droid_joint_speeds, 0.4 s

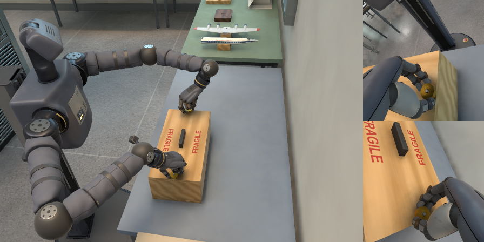R joints 81 71 -84 121 76 -54 17, 484 -231 156, 0 1 -100, 81 59 0, 19, tips 18 30 123, 23 62 125, 3 66 125, -11 43 56, -22 42 51. L joints 86 20 -84 54 116 -111 -120, 556 140 158, 1 -1 -100, 94 35 1, 21, tips 17 -28 125, 25 -66 126, 5 -62 125, -10 -43 56, -22 -41 51. Torso joints 672. Base. Camera 573 -971 1054, -4 75 -66, 100 -1 -7

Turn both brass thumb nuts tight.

[-0.01, 0.00, 0.00, 0.01, 0.01, 0.02, -0.01, 0.96, -0.004, 0.000, 0.000, 0.000, 0.000, 0.000, 0.000, 0.000, 0.000, 0.000, 0.000, 0.000, 0.000, 0.000, 0.000, -0.01, -0.01, 0.02, -0.02, 0.00, 0.03, 0.01, 0.94, 0.000, 0.000, 0.000, 0.000, 0.003, 0.000, 0.000, 0.000, 0.000, 0.000, 0.000, 0.000, 0.000, 0.000, 0.000, 0.000, 0.000, 0.000, 0.000]
